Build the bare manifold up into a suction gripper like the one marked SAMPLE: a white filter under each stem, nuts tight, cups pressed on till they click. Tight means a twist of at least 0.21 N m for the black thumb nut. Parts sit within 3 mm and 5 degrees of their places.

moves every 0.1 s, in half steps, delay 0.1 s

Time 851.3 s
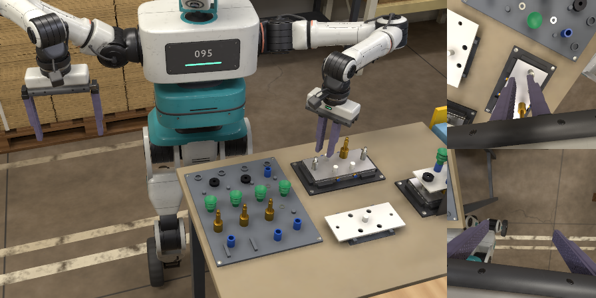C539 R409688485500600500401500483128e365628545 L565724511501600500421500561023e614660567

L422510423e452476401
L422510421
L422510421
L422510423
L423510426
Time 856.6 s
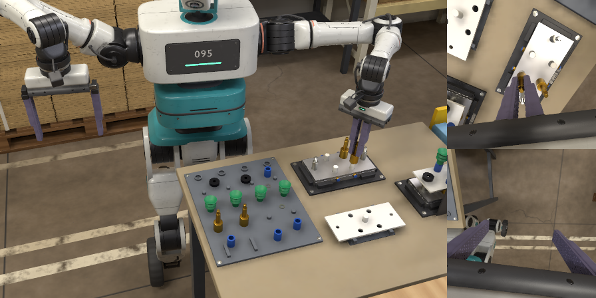C539 R409688485500600500401500483128e365628545 L593728521500600500421500562011e619671591

L500508498
L500510498
L498510500
L498510500
L500510500
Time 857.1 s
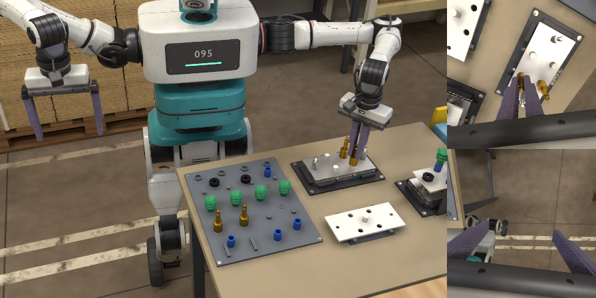C539 R409688485500600500401500483128e365628545 L592731521500600500421500562011e619671591

L500510500
L500510500
L500510500
L500510500
L500510500
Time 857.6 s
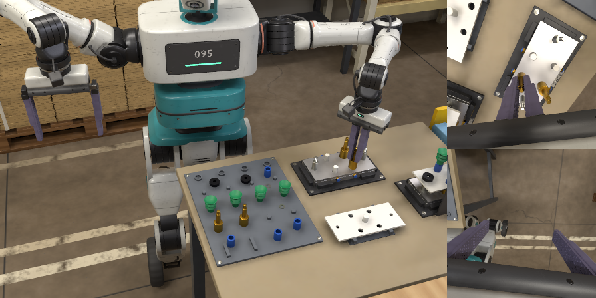C539 R409688485500600500401500483128e365628545 L593734521500600500421500561011e619672591

L500508500
L500504500
hold
hold
L500504500500502500512
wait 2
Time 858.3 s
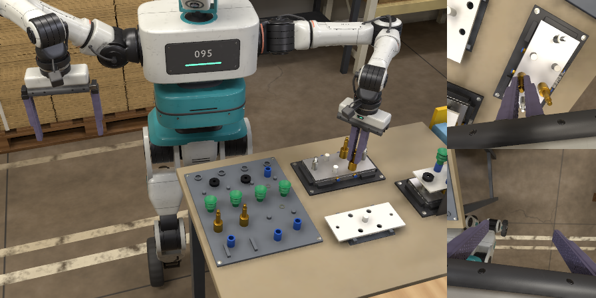C539 R409688485500600500401500483128e365628545 L593735521500600500421500562011e619672591

hold
hold
hold
L500490500
L500476500
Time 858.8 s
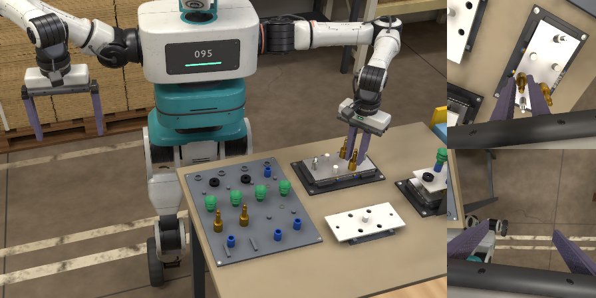C539 R409688485500600500401500483128e365628545 L593735521500600500422500562023e619672591

L500462500
L500452500
L489448494
L471450484e496470467
L447462467
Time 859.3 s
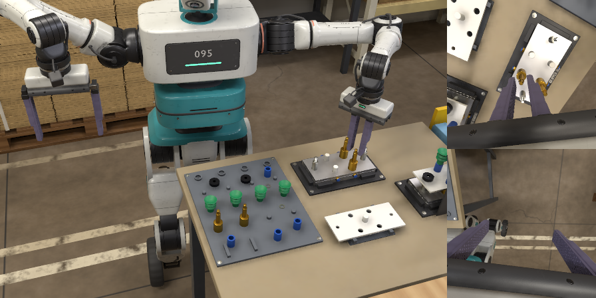C539 R409688485500600500401500483128e365628545 L592725520500600499422501562023e619670590

L426484453
L411504446
L405510442500500502500
L405512442
L405512442e459472408
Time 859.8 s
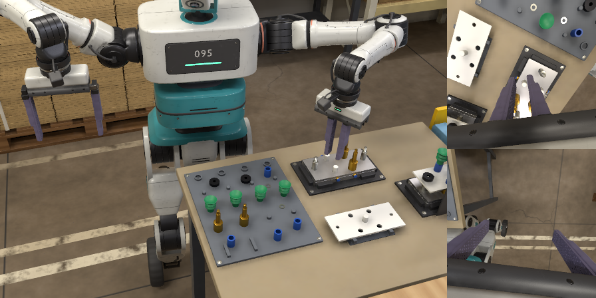C539 R409688485500600500401500483128e365628545 L572721508501600500422500562023e615660569

L406510440e451476409
L406510440e444480411
L405512442
L405512442
L406510440
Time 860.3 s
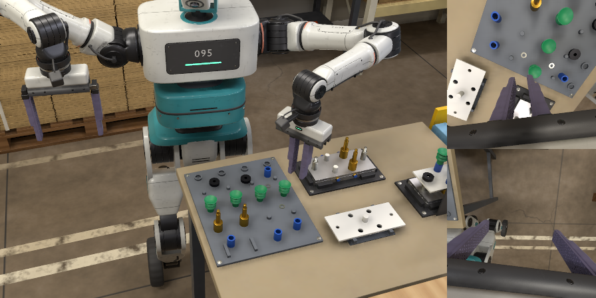C539 R409688485500600500401500483128e365628545 L543725491500600501422500562023e596654539

L406510440
L409512443
L413512446
L430514453e431502460
L453516468
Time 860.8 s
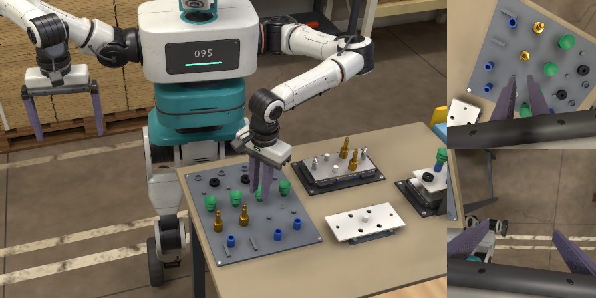C539 R409688485500600500401500483128e365628545 L519728475500600501422500562023e575655522

L475512481
L491506492
hold
hold
L500516500
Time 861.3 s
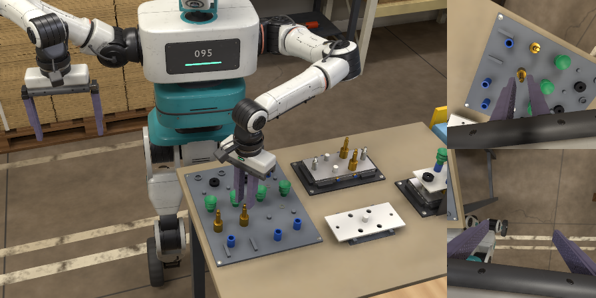C539 R409688485500600500401500483128e365628545 L514730472500600500422500562023e571656520

L500534500
L500546500
L500546500
L500534500
L500518500
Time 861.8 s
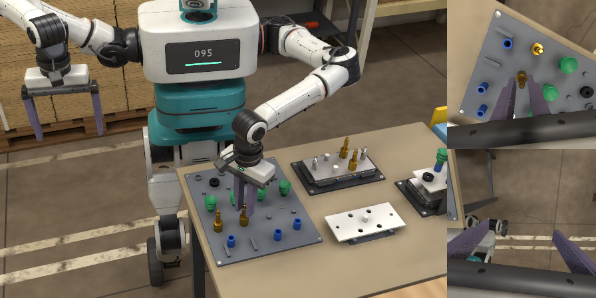C539 R409688485500600500401500483128e365628545 L514739472500600500422500562023e571661519

L500508500
hold
hold
L500498500500500500477
hold
hold
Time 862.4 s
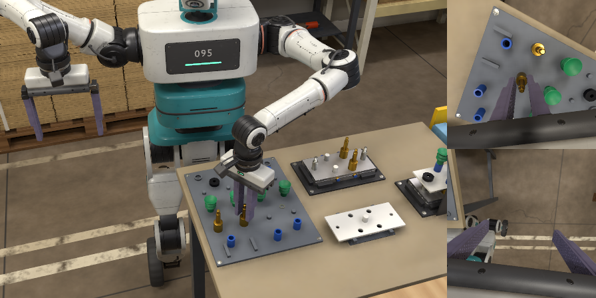C539 R409688485500600500401500483128e365628545 L514741472500600500422500562023e571661519

hold
hold
hold
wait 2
L500484500
L505468503
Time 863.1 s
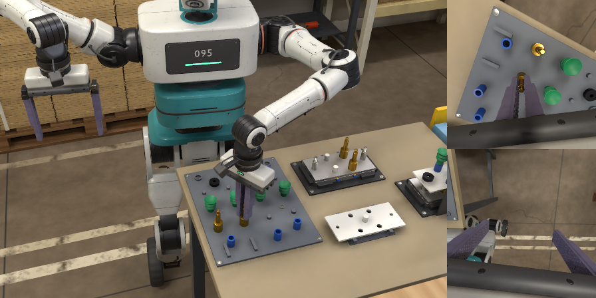C539 R409688485500600500401500483128e365628545 L514740472500600500422500562011e571660519

L522454521
L543450539
L560458557
L572470567
L579478573
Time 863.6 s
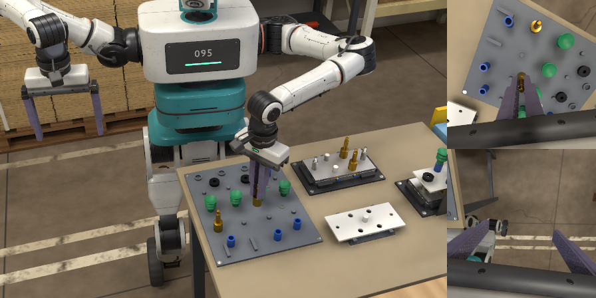C539 R409688485500600500401500483128e365628545 L526729484500600499422500562011e586655530

L579482573
L579482573e570494577
L579480573
L579480575
L579480575502498498500
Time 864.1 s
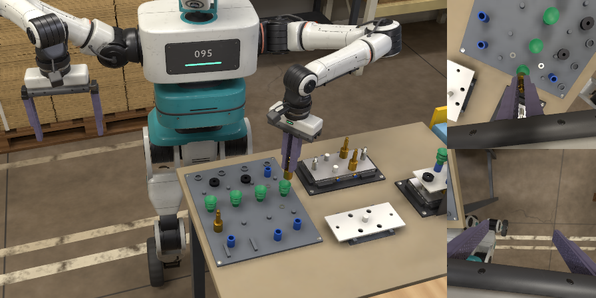C539 R409688485500600500401500483128e365628545 L548723504499600499422500562011e606655552

L579480573
L579482573
L579484573
L576490570
L564516560
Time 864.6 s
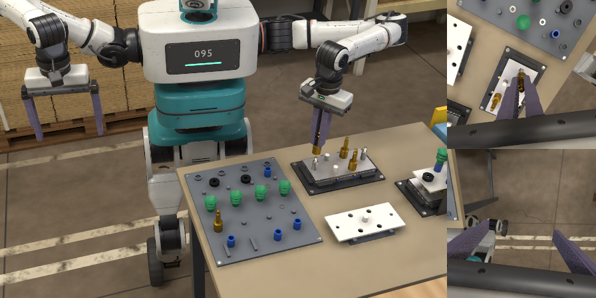C539 R409688485500600500401500483128e365628545 L567719521500600499421500561011e616661575

L550540545
L530546524
L513538509
L502522502
hold
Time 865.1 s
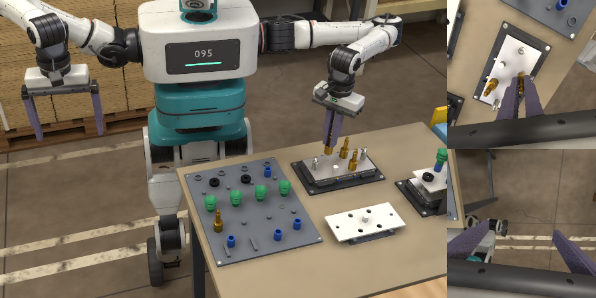C539 R409688485500600500401500483128e365628545 L576729530500600500421500562011e619670591

hold
hold
L500502500
L500506500
L500510500
L500510500
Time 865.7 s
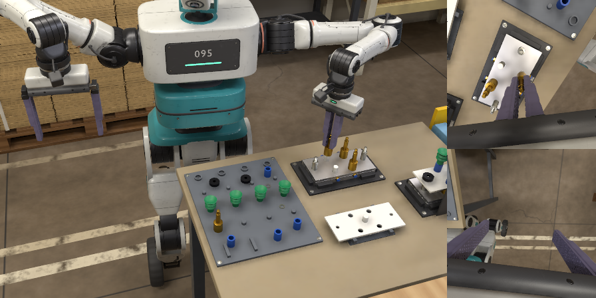C539 R409688485500600500401500483128e365628545 L576729530500600500421500561011e619670591

L500510500
L500510500
L500510500
L500510500
L500510500
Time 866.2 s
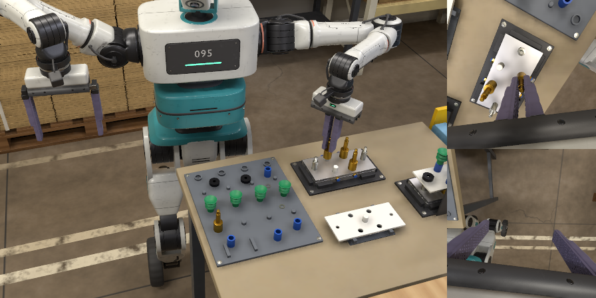C539 R409688485500600500401500483128e365628545 L576732530500600500421500561011e619671591

L500510500
L500510500
L500510500
L500506500
hold
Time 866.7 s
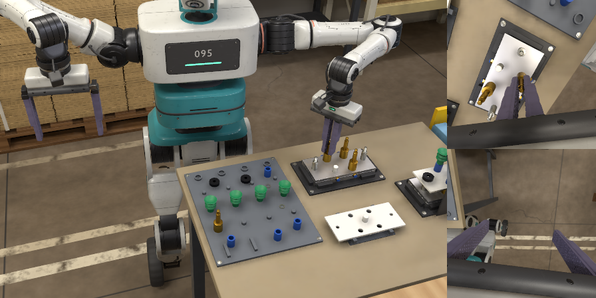C539 R409688485500600500401500483128e365628545 L576735530500600500421500561011e619671591

hold
L500500500
hold
hold
hold
L500500500500500500512
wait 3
L500496500
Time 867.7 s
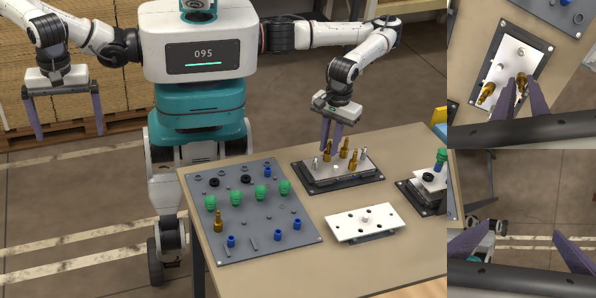C539 R409688485500600500401500483128e365628545 L576735530500600500421500561023e619672592

L500482500
L500468500
L500458500
L493452495
L479454484
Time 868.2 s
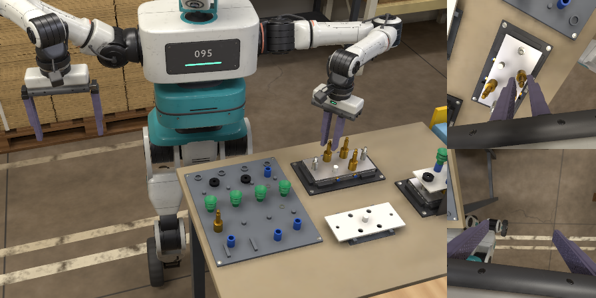C539 R409688485500600500401500483128e365628545 L576729530500600500421500561023e619671591

L460466467500502500500
L437486449500506500500
L423504438502508500500e478458396
L417508435500508500500e465458391
L415508434500506500500
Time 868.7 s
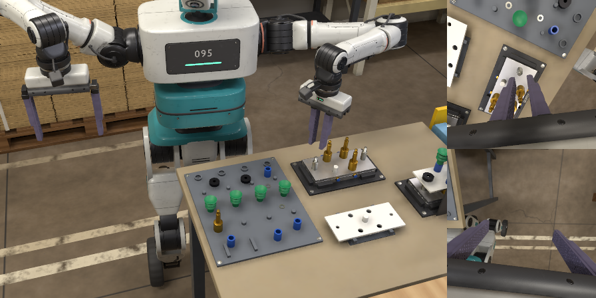C539 R409688485500600500401500483128e365628545 L563722519500600500423500564023e616662572

L415508434500506502500
L416508432498506502500
L418508433498508502500
L417508435498508502500
L416508432498506502500e427490424
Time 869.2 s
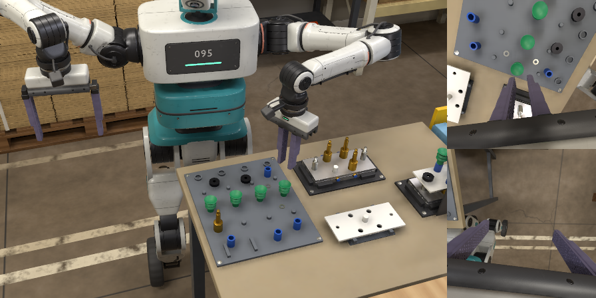C539 R409688485500600500401500483128e365628545 L540724501501600501428500569023e601656544

L416508432498506502500e422492429
L418508433498508502500e421498437
L418508433498508502500
L418508433498508500500
L420508433498506500500
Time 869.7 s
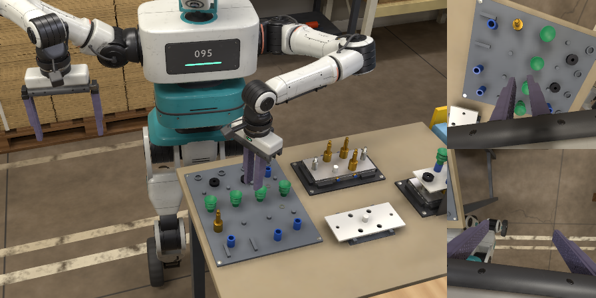C539 R409688485500600500401500483128e365628545 L515726481500600501433500574023e574655522

L423508436498506502500
L436510444498508502500
L457514461
L476516477
L492510488
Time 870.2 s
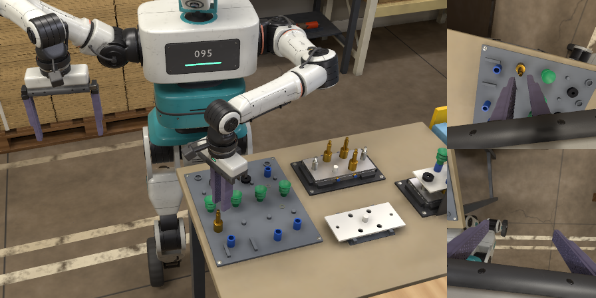C539 R409688485500600500401500483128e365628545 L498729468500600501437500578023e555659515

hold
hold
hold
hold
L500516500
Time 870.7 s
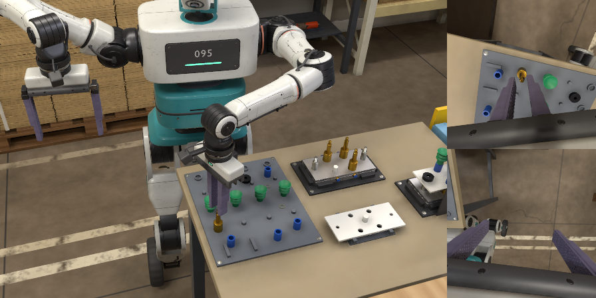C539 R409688485500600500401500483128e365628545 L497730467500600500437500578023e555659515

L500534500
L500546502
L500546502
L500534500
L500518500
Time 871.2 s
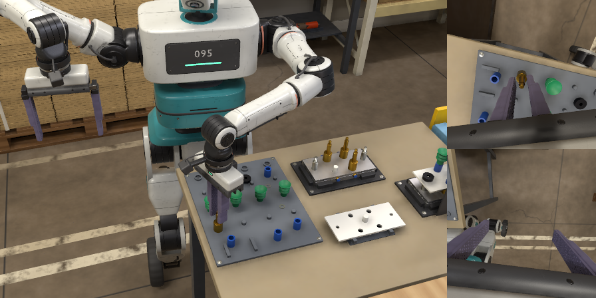C539 R409688485500600500401500483128e365628545 L497739467500600500437500578023e556664514

L500506500
hold
L500500500500500500477
hold
L500500500
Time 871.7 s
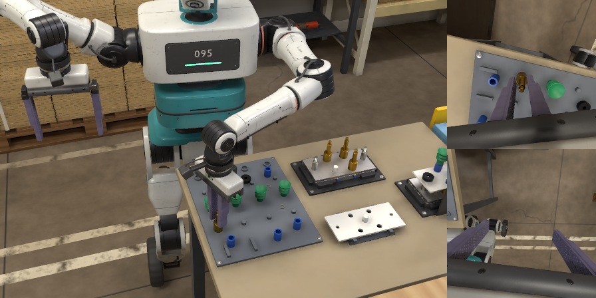C539 R409688485500600500401500483128e365628545 L497741467500600500437500578023e556665514

hold
hold
hold
L500486500
L504468501
L515448509
